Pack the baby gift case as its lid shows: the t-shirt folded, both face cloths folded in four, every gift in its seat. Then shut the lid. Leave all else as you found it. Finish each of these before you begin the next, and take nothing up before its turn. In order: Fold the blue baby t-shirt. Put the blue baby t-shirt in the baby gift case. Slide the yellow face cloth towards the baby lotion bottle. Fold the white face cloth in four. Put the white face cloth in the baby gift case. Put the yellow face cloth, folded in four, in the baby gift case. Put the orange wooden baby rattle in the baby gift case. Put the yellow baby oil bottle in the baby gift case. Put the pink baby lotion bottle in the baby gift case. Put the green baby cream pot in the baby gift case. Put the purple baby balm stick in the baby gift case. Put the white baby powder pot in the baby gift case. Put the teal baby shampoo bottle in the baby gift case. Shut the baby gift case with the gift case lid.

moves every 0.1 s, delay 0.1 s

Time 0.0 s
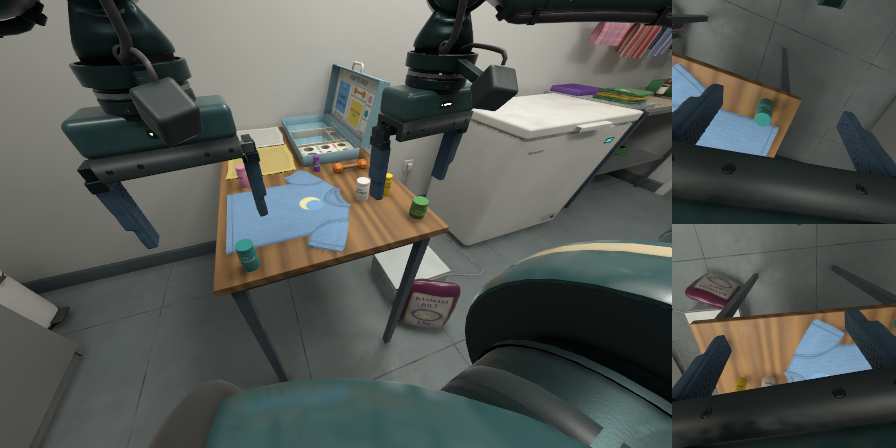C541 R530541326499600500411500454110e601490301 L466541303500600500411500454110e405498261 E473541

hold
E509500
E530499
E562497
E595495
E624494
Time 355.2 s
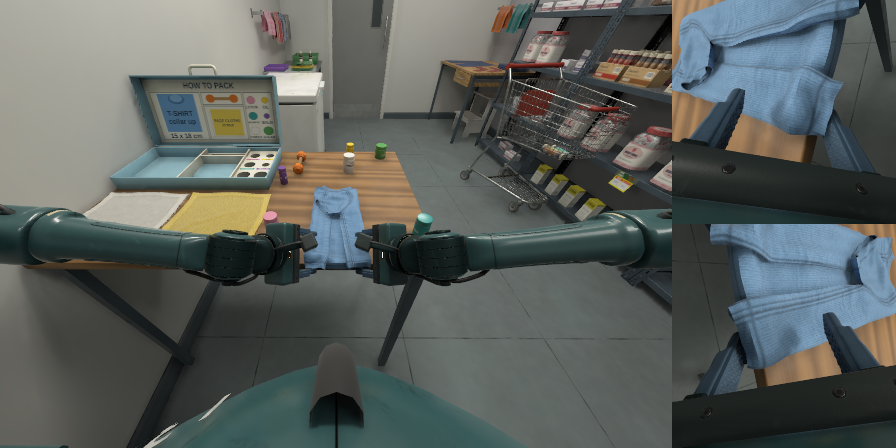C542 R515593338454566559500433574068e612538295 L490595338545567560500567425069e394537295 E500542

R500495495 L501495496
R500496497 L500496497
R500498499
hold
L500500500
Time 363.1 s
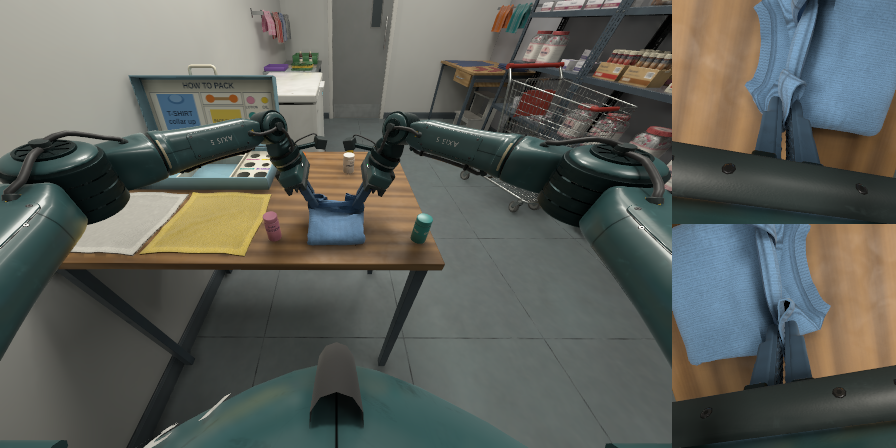C542 R514586374462592503500496600004e582533312 L490588374538592503500503400006e423532311 E500542

R501509505498500499500 L500508506497500501500
R501504502499500499500 L500504503
hold
hold
R500500500
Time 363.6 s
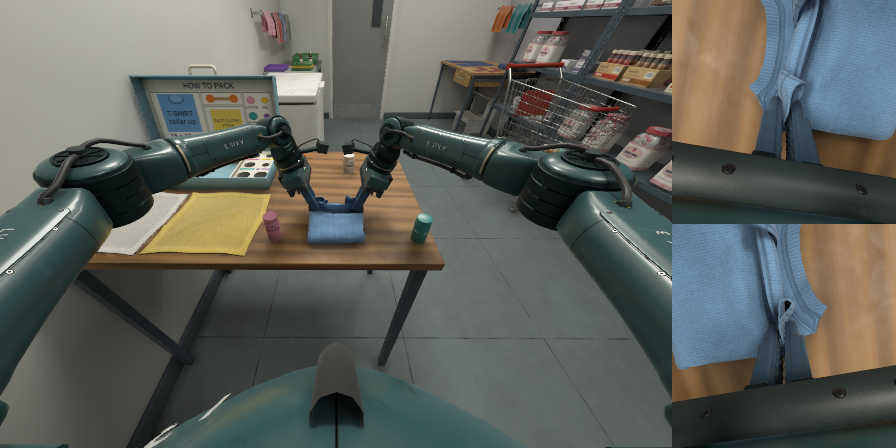C542 R514590376463593500500500600004e577536313 L490592376537593500500500400006e429535313 E500542

hold
hold
R500500501 L499499500
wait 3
L500500501
hold
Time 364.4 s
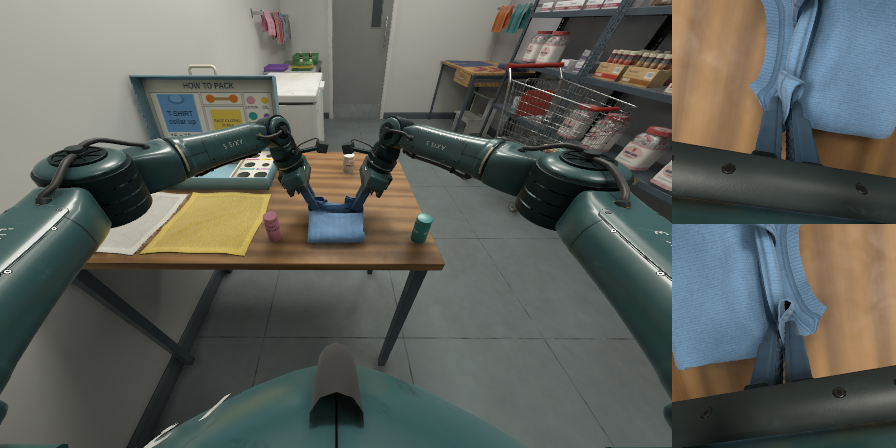C542 R514590376463593500500500600004e576536313 L490591376537593500500500400006e429535313 E500542

L500500500
hold
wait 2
R500498499 L500498499
R500496497 L500495497
R500492495501500500500 L500492495501500500500
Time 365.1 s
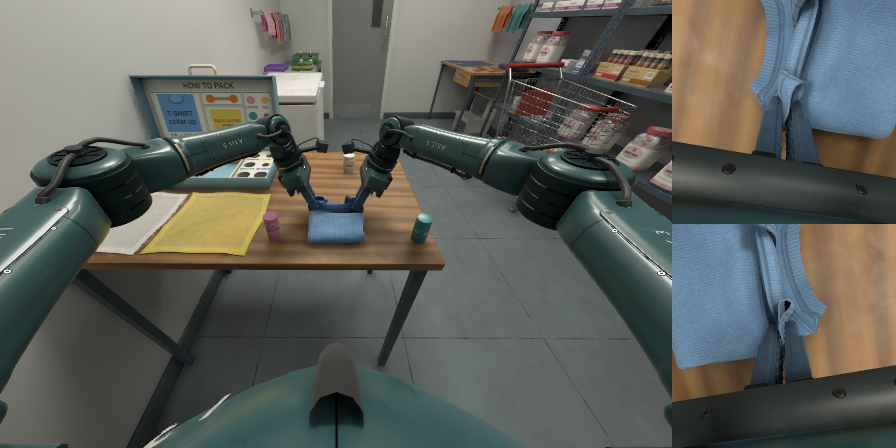C542 R514589376463593500500500600004e576536313 L490591376537593500500500400006e429535313 E500542

R500489493 L500489493502500500500
R500487491501500500500 L500488491502500499500
R500489489501500500500 L500489490
R500493488501500500500 L500493489501500500500
R500497488 L500498488
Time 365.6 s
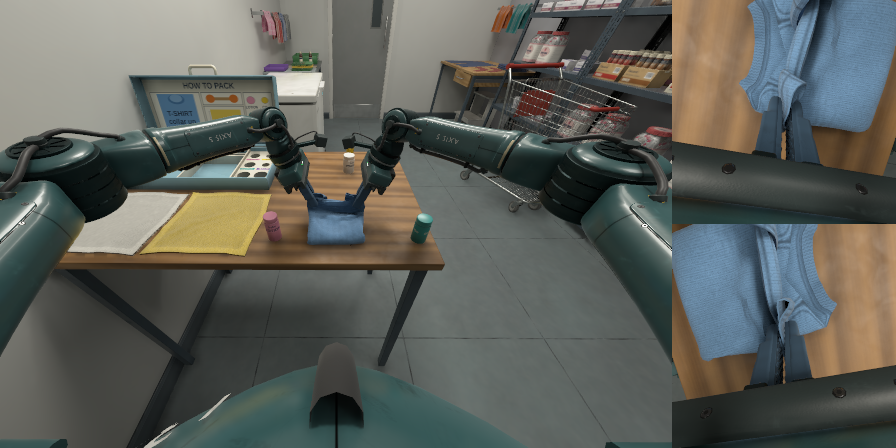C542 R514584371463593503500497600004e582533312 L490585372538593503500503400006e423531311 E500542

R500503492499500501500 L500504491499500500500
R500509496 L500508496e499501500
R500513500498500500500 L500513500498501500500e503504501
R500513502498500500500 L500514502498501500500e506505502
R500511502498500500500e495503502 L500511503498500500500e506506502
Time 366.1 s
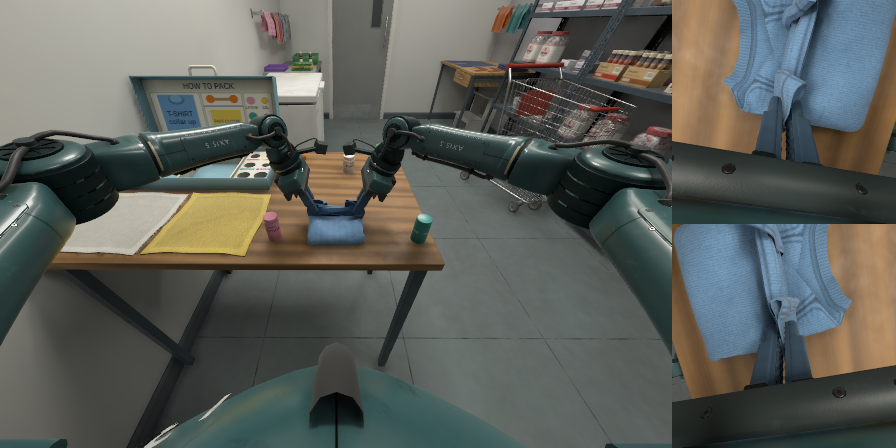C542 R514587369462593501500499600004e585533311 L490589369538593501500502400006e420531311 E500542

R500507501 L500506503
R500503501 L500503501499500500500
hold
hold
hold
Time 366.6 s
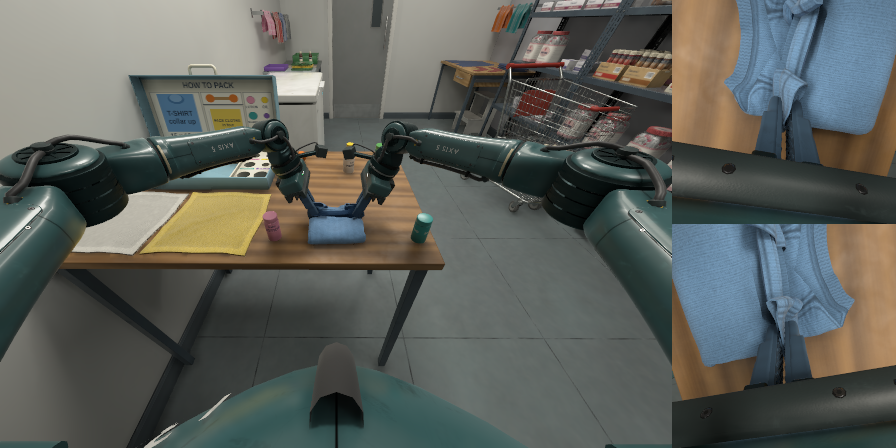C542 R514590369462593500500500600004e583534311 L490591370538593500500500400006e422533311 E500542

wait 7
R500500501499500500508
R500500501499500500510 L500500501500500500504
R500500502499500499505 L500500502499500500500
R500500503498500499503 L500500503498500500509
R500499504 L500500504
